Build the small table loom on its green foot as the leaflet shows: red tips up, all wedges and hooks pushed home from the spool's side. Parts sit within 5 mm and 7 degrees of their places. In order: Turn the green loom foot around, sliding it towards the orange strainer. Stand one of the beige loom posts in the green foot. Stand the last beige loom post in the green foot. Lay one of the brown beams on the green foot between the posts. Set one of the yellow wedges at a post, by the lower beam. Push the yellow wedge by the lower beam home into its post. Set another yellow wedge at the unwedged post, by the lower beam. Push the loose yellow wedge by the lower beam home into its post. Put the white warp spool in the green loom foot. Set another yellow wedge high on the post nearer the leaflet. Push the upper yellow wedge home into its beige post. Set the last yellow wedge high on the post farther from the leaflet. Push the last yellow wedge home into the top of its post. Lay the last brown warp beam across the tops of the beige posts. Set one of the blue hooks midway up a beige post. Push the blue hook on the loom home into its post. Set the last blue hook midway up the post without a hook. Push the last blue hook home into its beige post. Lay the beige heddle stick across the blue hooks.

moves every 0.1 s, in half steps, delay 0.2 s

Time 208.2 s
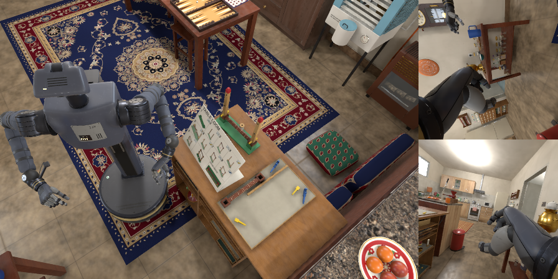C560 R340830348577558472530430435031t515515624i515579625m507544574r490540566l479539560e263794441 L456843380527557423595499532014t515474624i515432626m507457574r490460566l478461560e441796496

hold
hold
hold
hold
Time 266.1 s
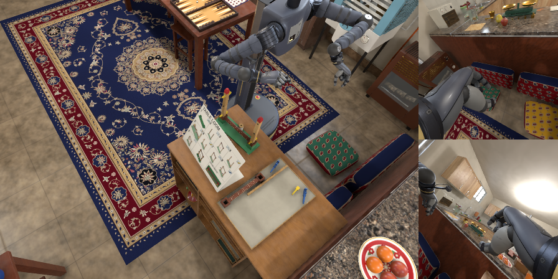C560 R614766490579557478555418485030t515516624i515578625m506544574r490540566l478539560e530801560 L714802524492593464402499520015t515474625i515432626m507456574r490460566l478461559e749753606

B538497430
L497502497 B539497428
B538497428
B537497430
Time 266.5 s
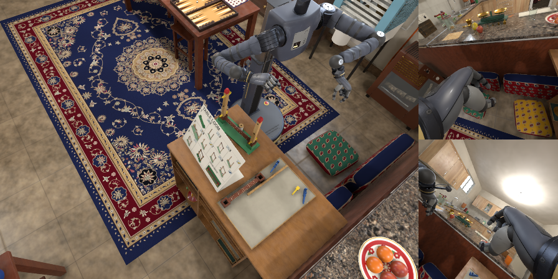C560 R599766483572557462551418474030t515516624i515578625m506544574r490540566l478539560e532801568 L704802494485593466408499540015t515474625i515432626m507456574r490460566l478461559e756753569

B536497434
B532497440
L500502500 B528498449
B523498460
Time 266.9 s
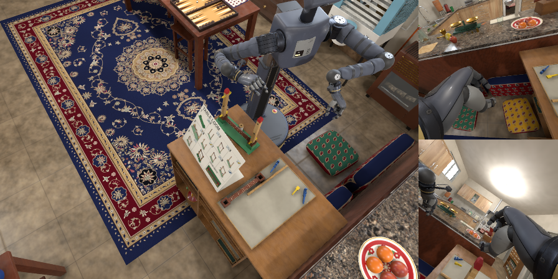C560 R582766478562557447544418463030t515516624i515578625m506544574r490540566l478539560e535801576 L686802466477593471420499560015t515474625i515432626m507456574r490460566l478461559e753753526

B518499470
R502500504 L502500505 B511499480
B505499491
R503500503 L504500505 B501499492
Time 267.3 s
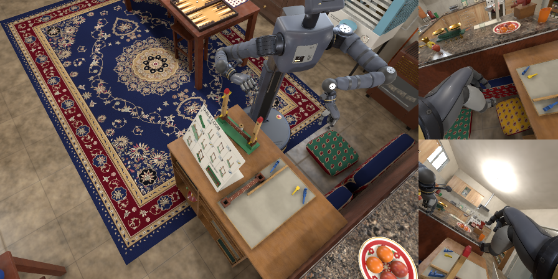C560 R572766476555557439539418458030t515516624i515578625m506544574r490540566l478539560e539801581 L674802451474593474428499569015t515474625i515432626m507456574r490460566l478461559e747753500

B499499483
R499502503 L498502501 B499499468
B500499454
L495502498 B500499443
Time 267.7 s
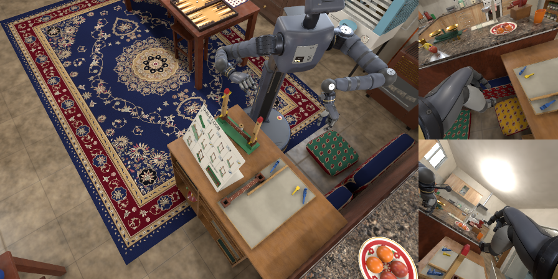C560 R569766478553557438537418456030t515516624i515578625m506544574r490540566l478539560e539801582 L671802451473593475430499571015t515474625i515432626m507456574r490460566l478461559e746753497

R496504500 B500499436
B500499431
B500499429
L500502500 B499499429
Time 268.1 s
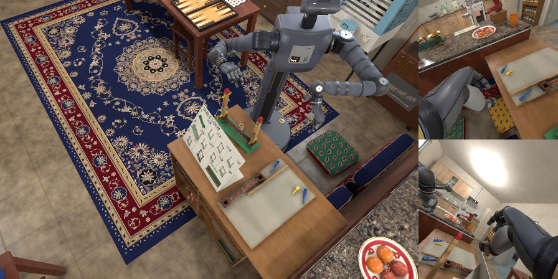C560 R553766493541557429529418450030t514516624i515578625m506544574r490540566l478539560e542801599 L648802447469593480444499583015t515474625i515432626m507456574r490460566l478461559e731753481

B499499431
B499499435
B499499443
B499499454
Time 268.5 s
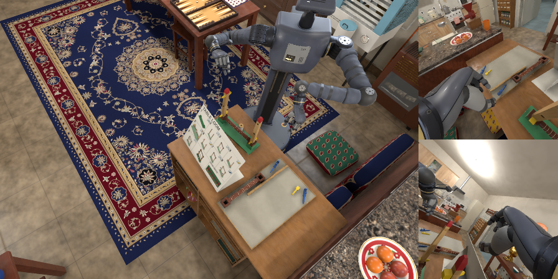C560 R538766514525557422517418445030t515516624i515578625m506544574r490540566l478539560e550801621 L621802449465593487463499593015t515474625i515432626m507456574r490460566l478461559e709753463

B499499466
R504502498 B499499479
R503502497 L504502498
hold
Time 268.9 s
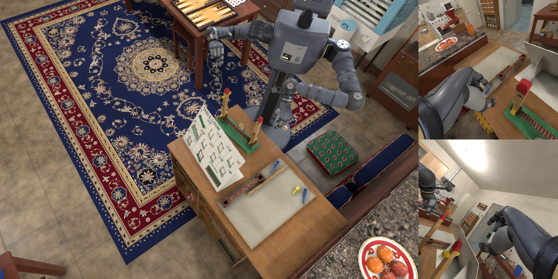C560 R531766529514557419510418444030t514516624i515578625m506544574r490540566l478539560e558801634 L605802453464593492476499597015t515474625i515432626m507456574r490460566l478461559e692753455

hold
hold
hold
L501504497 B500500500
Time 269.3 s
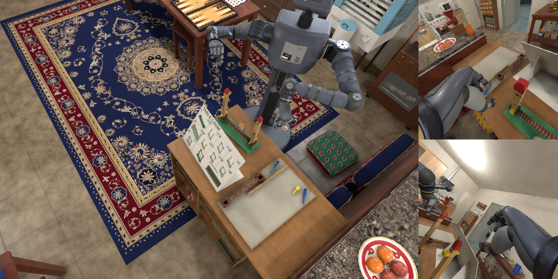C560 R531766529514557419510418444030t515516624i515578625m506544574r490540566l478539560e559801635 L604802453464593492476499597015t515474625i515432626m507456574r490460566l478461559e691753454

L509512487500494500500
L519520474500488500500
L529532458500484500500
L539542445501484497500
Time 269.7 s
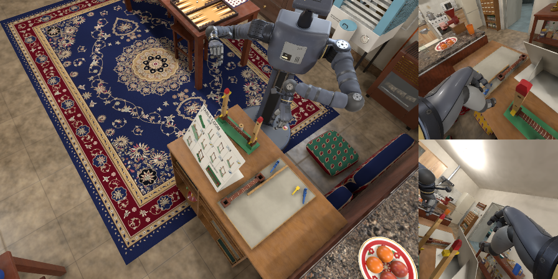C560 R531766529514557419510418444030t515516624i515578625m506544574r490540566l478539560e559801635 L606803451464593491473499596015t515474625i515432626m507456574r490460566l478461559e692754454

L547546435501484497500e539510504
L552550431500486500500e545508506
L551552429500486500500
L552552426500486500500
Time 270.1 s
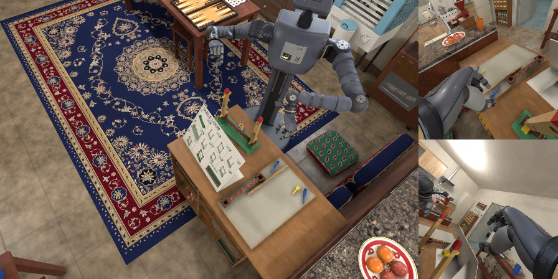C560 R531766529514557419510418444030t515516624i515578625m506544574r490540566l478539560e559801635 L615812438467593487462499592015t515474625i515432626m507456574r490460566l478461559e698757455

L552554426500486500500
L551554429499486498500e527512507
L551552429499488498500e520508506
L550550427500488500500e516512506
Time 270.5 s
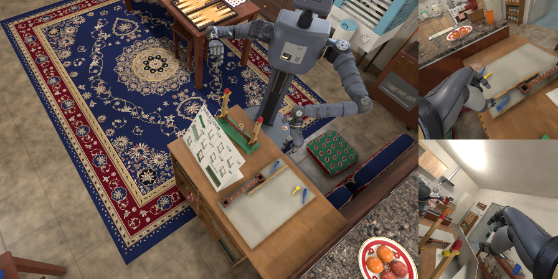C560 R531766529514557419510418444030t515516624i515578625m506544574r490540566l478539560e559801635 L626824422468593484452499588015t515474625i515432626m507456574r490460566l478461559e707762457

L551552429500486500500e511514506
L551554429499486498500e504516505
L549556430499486498500e497518503
L548556430498484501500e489518500
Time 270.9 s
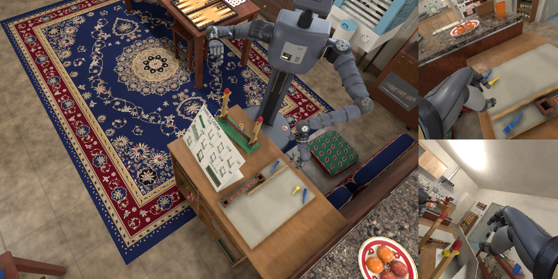C560 R531766529514557419510418444030t515516624i515578625m506544574r490540566l478539560e559801635 L638835406471594481444499583015t515474625i515432626m507456574r490460566l478461559e711765458

L544560436498482501500e480522500
L535560447499482498500e472528502
L523556468499486498500
L510550484500490500500
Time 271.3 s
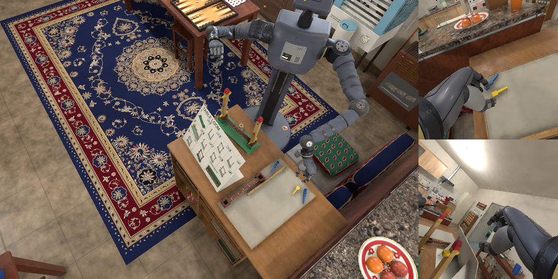C560 R531766529514557419510418444030t515516624i515578625m506544574r490540566l478539560e559801635 L648848391474594478434499575015t515474625i515432626m507456574r490460566l478461559e708770459

L504540494500494500500
L501530497
L500518500
hold
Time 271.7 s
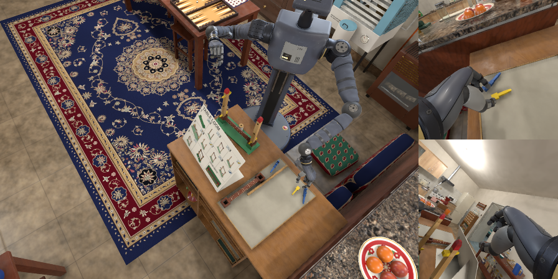C560 R531766529514557419510418444030t515516624i515578625m506544574r490540566l478539560e559801635 L651857387476594476429500571015t515474625i515432626m507456574r490460566l478461559e702777460

hold
hold
hold
L499518498
L499534498
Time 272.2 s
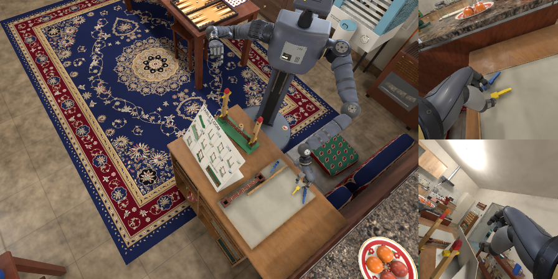C560 R531766529514557419510418444030t515516624i515578625m506544574r490540566l478539560e559801635 L651859387476594476429500571015t515474625i515432626m507456574r490460566l478461559e701778460

L500540500
L500536500
L500528500
L500518500
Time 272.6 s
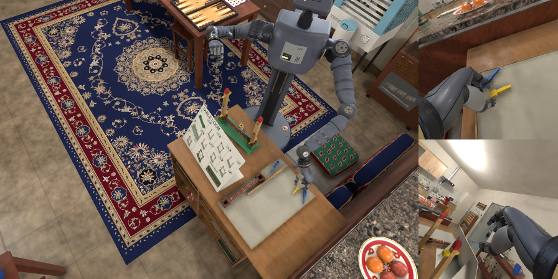C560 R531766529514557419510418444030t515516624i515578625m506544574r490540566l478539560e559801635 L651865387476594476429500571015t515474625i515432626m507456574r490460566l478461559e699781461

L500508500
hold
hold
Lt500495500i500505500
Lt500494500
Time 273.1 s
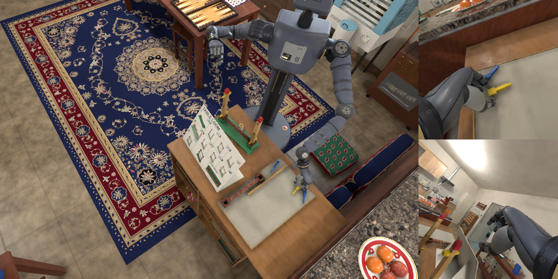C560 R531766529514557419510418444030t515516624i515578625m506544574r490540566l478539560e559801635 L651868387476594476429500571014t515473625i515432626m507456574r490460566l478461559e697783462

L500506500499498498500t500494500i500506500
L501506497t500494500i501506500
L501506497500500500500t500494500i501506500
Lt500496499i500503499e500490496
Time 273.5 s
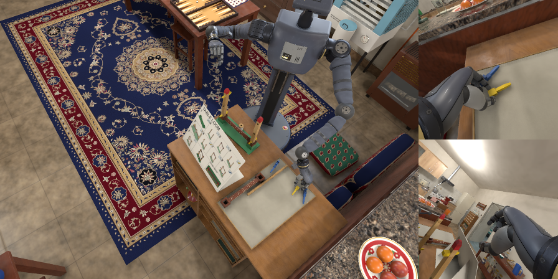C560 R531766529514557419510418444030t515516624i515578625m506544574r490540566l478539560e559801635 L650867387476594476429500570007t515469625i515437626m507456574r490460566l478461559e697783462

L502506499t501492497i501507497m500500499r500500498l501500499
Lt501487495i502511496m500500497r500500497l501500497
Lt501485495i502512496
Li502512496m500500497r500500497
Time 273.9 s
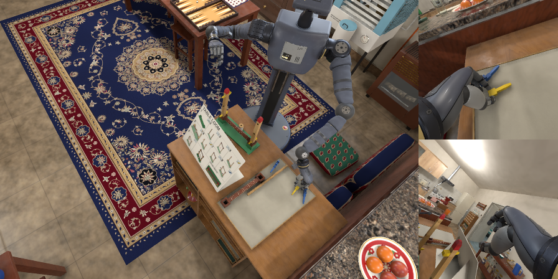C560 R531766529514557419510418444030t515516624i515578625m506544574r490540566l478539560e559801635 L650868387476594476429500570006t515468625i516439625m507456574r490460565l479461559e697783461

Lt500488496i501511496m500500497r500500497l501500498
L500498500t500489497i501510497m500500497l501499498
L500488500t500494498i501506498m500500497r500500497l500500498
L499472498t501494499m500500497l500500498
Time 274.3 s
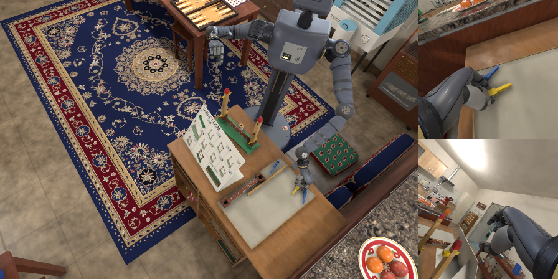C560 R531766529514557419510418444030t515516624i515578625m506544574r490540566l478539560e559801635 L651868387476594476429500570005t515467624i516439625m507456570r491460562l479461556e697783462

L499458498m500500497r499499498l500499498
L500448500l500499499
L502448499
L500468500
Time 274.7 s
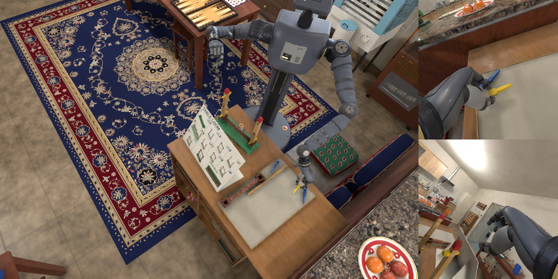C560 R531766529514557419510418444030t515516624i515578625m506544574r490540566l478539560e559801635 L651860387476594475429500570006t515468625i516439625m507456566r490459559l479460553e700780461

hold
hold
hold
hold
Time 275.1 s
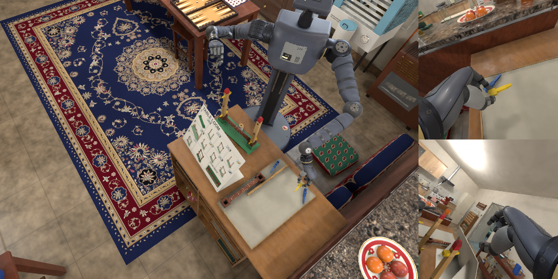C560 R531766529514557419510418444030t515516624i515578625m506544574r490540566l478539560e559801635 L651854387476594476429500570005t515468625i516439625m507456565r490459559l479459553e703776460

hold
B496500504
B483500514
B468499526
R507498510 L508494507t501493498i500505499m500500501r500499500 B458499531
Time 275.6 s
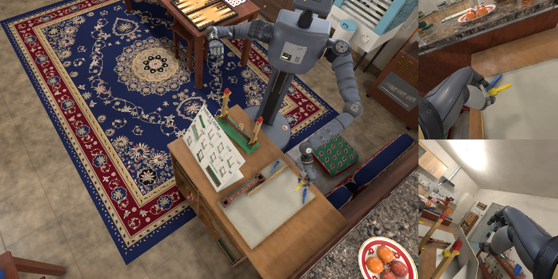C560 R532766528515558420510418443030t514516624i515578625m506544574r490540566l478539560e559801635 L653855388476594476428500569005t515468625i516439625m507456565r490459559l479459553e704776461

B458499530
B468500523
B484500511
L490512487 B490500496
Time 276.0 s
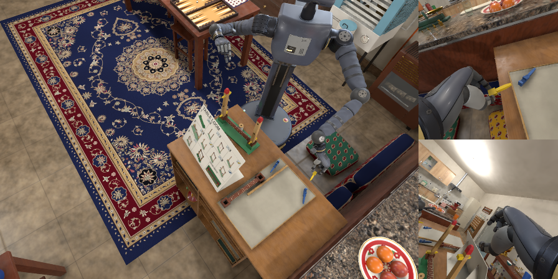C560 R543765536522557421516418445030t515516624i515578625m506544574r490540566l478539560e558801642 L677853408479594473422500562005t515467624i515438626m507456566r490458559l479459553e719776482

R493508485 B480501483
Lt501495499i501507498 B465501472
R505496526 L501488517 B458501466
B461501468
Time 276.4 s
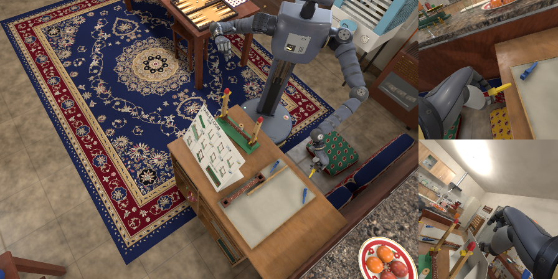C560 R542767542521558421514419443030t514516624i515578625m506544574r490540566l478539560e560801651 L672856411478594475423499564005t515467624i515438626m507456566r490458559l479459553e720776490

R505498515 B471501476
B487500490
L499524478
hold
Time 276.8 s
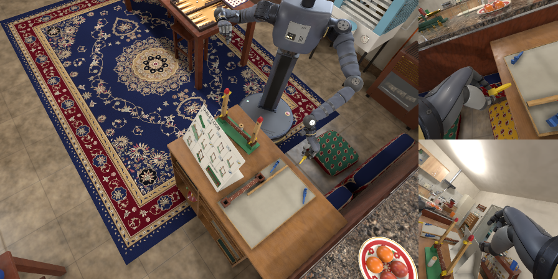C560 R544765573513556418510417445030t515516624i515578625m506544574r490540566l478539560e571801674 L662852430476594474429501570005t516468625i515439625m507456566r490458559l479459553e715776499

L502502499
R505498515
hold
hold
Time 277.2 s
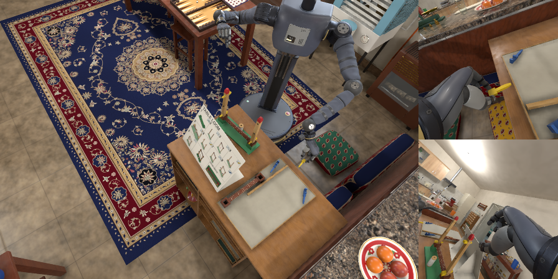C560 R543766568514558419510418443030t515516624i515578625m506544574r490540566l478539560e571801675 L663855426476594476429500570005t516468625i515439625m507456566r490458559l479459553e715776499

hold
hold
hold
R501498502490492493500 L499482503
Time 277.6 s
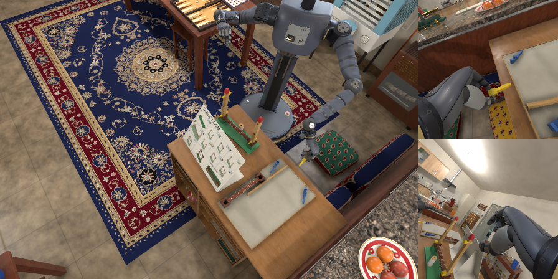C560 R543766568514558419510418443030t515516624i515578625m506544574r490540566l478539560e571801675 L663855426476594476429500570005t516468625i515439625m507456566r490458559l479459553e715776500

R502498495482486484500 L495464498
R501498488479482479500 L482448490
R501498488478480479500 L471436489501502502500
R502496490476482480500 L460426494502504505500e494458487
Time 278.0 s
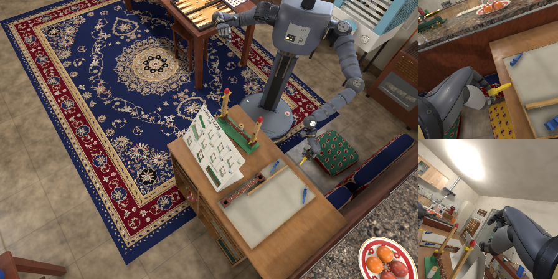C560 R544765567524549416507413452030t515516624i515578625m506544574r490540566l478539560e571804671 L662848426476594475429500570005t516468625i515439625m507456566r490458559l479459553e716774499

R504494489475482478500 L453418499503508507500
R508494488476482476500 L446418507504512509500
R508492483479482477500 L447422513504516509500
R511488480479482477500 L447424524505518511500e506462495
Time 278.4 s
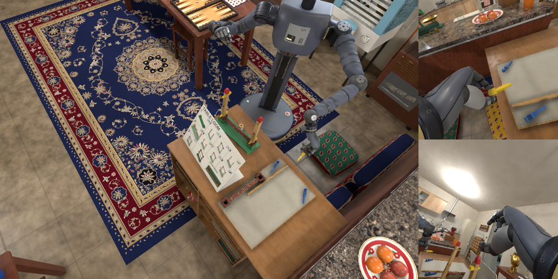C560 R545762565543527414498405469030t515516624i515578625m506544574r490540566l478539560e571812662 L653831426471593478432496573005t516468625i515439625m507456566r490458559l479459553e715767497

R510486478478482475500 L448428536507518510500e509458496
R513486476478484475500 L448436550507518510500
R515484474480484474500 L449442558506518508500
R516482471480484474500e512526440 L450448564505512506500t500493498i501508498m500500499r500500499
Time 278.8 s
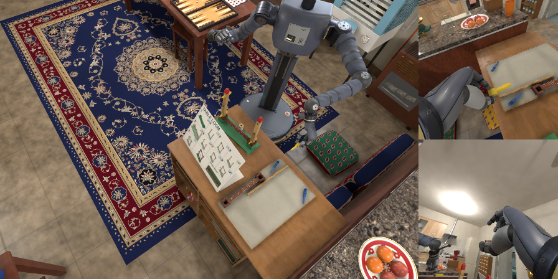C560 R548758560557503418483403485030t515516624i515578625m506544574r490540566l478539560e571819652 L640814432462591486443488581005t516468625i515439625m507456566r490458559l479459553e716759496

R518482466481484471500e518526437 L450454569503508503500t500491497i502509497l500499499
R519482463482484471500e519522441 L446468575501498497500t500490497i502510497m500499498r500499498
R519482463484484470500e520520443 L441480579499488492500t501489497i502512497m500499498l500499498
R520484461487484471500e523518444 L436492582493482485500t501488496i501512496r500499498
